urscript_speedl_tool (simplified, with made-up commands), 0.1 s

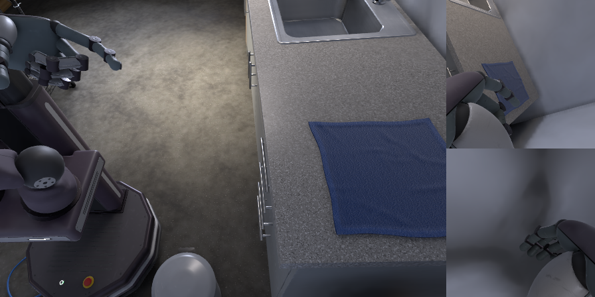R -792 333 89, 95 9 -29, -30 41 -86, 114, tips 15 -24 137, 21 109 141, 4 109 141, -13 110 136, -28 111 118. L -200 180 265, 71 10 -70, -62 -37 -69, 75, tips 15 21 139, 15 -104 141, 7 -35 80, -9 -32 70, -22 -31 62. Camera 1489, -6 79 61, 100 7 0

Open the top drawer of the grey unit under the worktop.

right: speedl(in_tool([0.000, 0.000, 0.000, 0.00, 0.00, 0.00]), a=5)
right: rq_move(0)
right: set_thumb([0.000, 0.000, 0.000])
right: set_index([0.000, 0.000, 0.000])
right: set_middle([0.000, 0.000, 0.000])
right: set_ring([0.000, 0.000, 0.000])
right: set_little([0.000, 0.000, 0.000])
left: speedl(in_tool([-0.068, -0.112, 0.046, -0.11, -0.20, 0.22]), a=5)
left: rq_move(123)
left: set_thumb([0.001, -0.061, 0.004])
left: set_index([0.000, 0.051, 0.001])
left: set_middle([0.000, 0.000, 0.000])
left: set_ring([0.000, 0.000, 0.000])
left: set_little([0.000, 0.000, 0.000])
